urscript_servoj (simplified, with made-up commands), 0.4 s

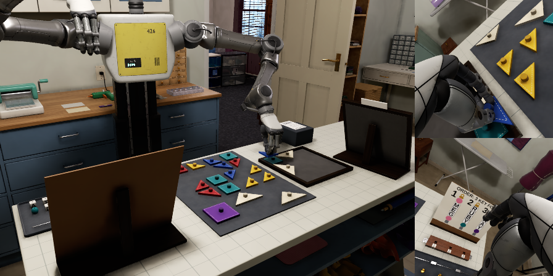R joints 72 71 -29 115 -102 102 -127, 531 -238 1318, 0 0 -100, 100 0 0, 104, tips 9 -10 133, 25 112 135, 7 113 135, -11 113 131. L joints 26 81 -69 118 13 -41 84, 523 405 888, 0 0 -100, -100 0 0, 6, tips 17 -39 134, 26 -62 135, 6 -59 135, -11 -46 61. Torso joints 825. Base. Camera 1603 -327 1423, -86 37 -35, 39 92 0
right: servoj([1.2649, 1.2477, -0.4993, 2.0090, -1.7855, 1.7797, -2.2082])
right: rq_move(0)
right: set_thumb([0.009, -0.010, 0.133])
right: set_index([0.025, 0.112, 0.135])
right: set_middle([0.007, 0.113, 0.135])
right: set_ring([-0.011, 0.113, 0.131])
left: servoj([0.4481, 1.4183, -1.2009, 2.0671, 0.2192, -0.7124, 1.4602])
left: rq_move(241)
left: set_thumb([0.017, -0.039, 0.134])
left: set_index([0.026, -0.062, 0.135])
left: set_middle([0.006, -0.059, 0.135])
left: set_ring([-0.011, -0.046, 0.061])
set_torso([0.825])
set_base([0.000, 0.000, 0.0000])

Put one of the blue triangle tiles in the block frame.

right: servoj([1.2652, 1.2473, -0.5001, 2.0082, -1.7862, 1.7800, -2.2091])
left: servoj([0.3854, 1.4912, -1.1693, 1.9210, 0.2489, -0.4916, 1.4157])
left: rq_move(255)
left: set_thumb([0.017, -0.047, 0.132])
left: set_index([0.025, -0.057, 0.134])
left: set_middle([0.007, -0.057, 0.134])
left: set_ring([-0.011, -0.046, 0.060])
